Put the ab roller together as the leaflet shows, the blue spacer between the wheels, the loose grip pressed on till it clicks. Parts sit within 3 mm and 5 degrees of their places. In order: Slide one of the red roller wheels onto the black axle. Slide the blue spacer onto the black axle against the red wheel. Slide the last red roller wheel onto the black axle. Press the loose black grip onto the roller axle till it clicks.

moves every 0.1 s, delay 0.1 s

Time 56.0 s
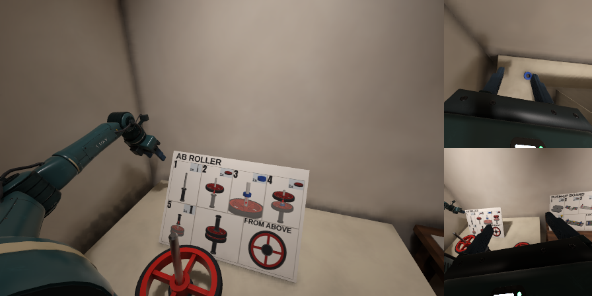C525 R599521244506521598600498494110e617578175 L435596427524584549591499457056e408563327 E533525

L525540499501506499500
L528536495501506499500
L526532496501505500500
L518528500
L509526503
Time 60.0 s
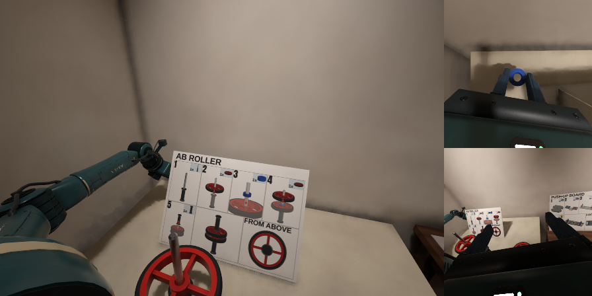C525 R599521244506521598600498494110e617578175 L448613421530582549585500447034e406568323 E533525

L480460479
L481458477
L485456477
L490455477
L497454477
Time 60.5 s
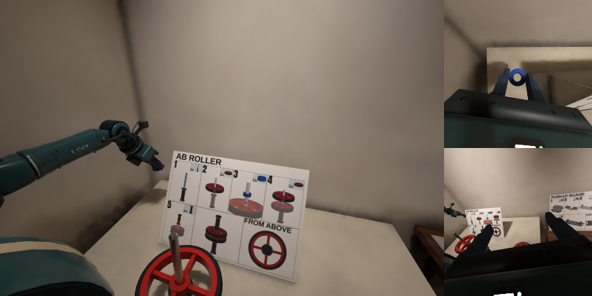C525 R599521244506521598600498494110e617578175 L439590409530582549585501447034e393548313 E533525

L505455477
L516457479
L525460481
L534466484
L539471487
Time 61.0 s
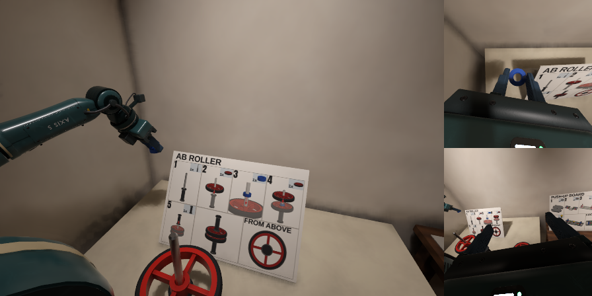C525 R599521244506521598600498494110e617578175 L447569399530582549585501447034e391543310 E533525

L541477491
L540481494500500499500
L534487496
L524492497
L513496498
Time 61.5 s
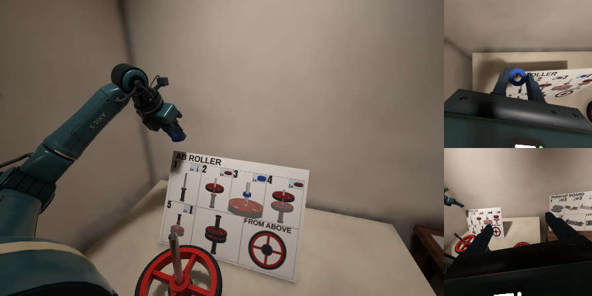C525 R599521244506521598600498494110e617578175 L467558395530582549585500448034e407559326 E533525

hold
hold
hold
B500499500
B499497502
B498494504
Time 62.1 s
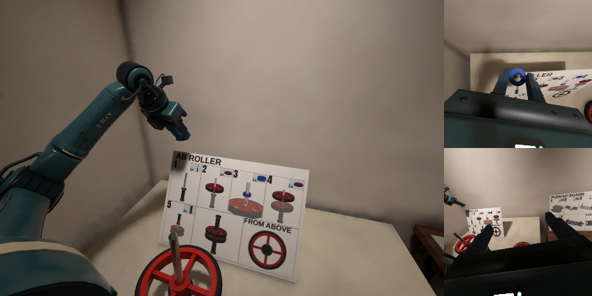C525 R599520244506521598600498494110e617578175 L469558394530582549585500447034e409560328 E533525

B497491507
B496488509
B495485511
B494482512
B493479514
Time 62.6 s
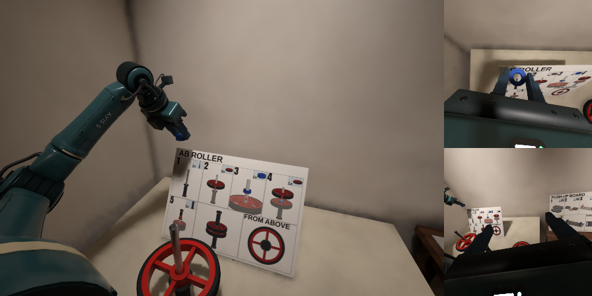C525 R599520244506521598600498494110e617578175 L469558394530582549585500447034e409560328 E533525

B493477516
B492474518
B491472520
B491470522
B490468523
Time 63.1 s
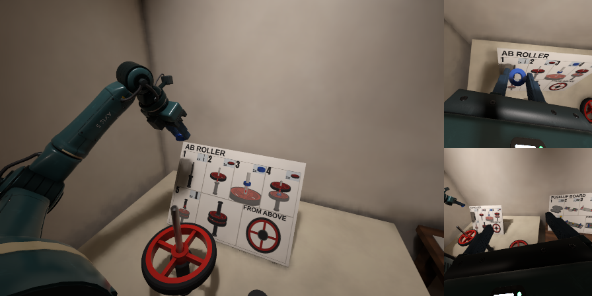C525 R599520244506521598600498494110e617578175 L469557394530582549585500447034e409560328 E533525

B489466524
B489465524
B489464525
B489462526
B488461527
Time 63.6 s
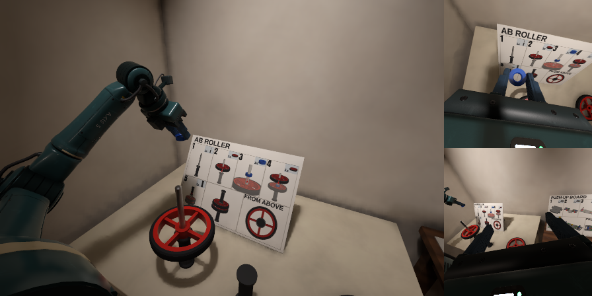C525 R599521244506521597600498494110e615578175 L469558394530582549585500447034e409560330 E533525

B488461528
B488461528
B488461528
B488461527
B488462527
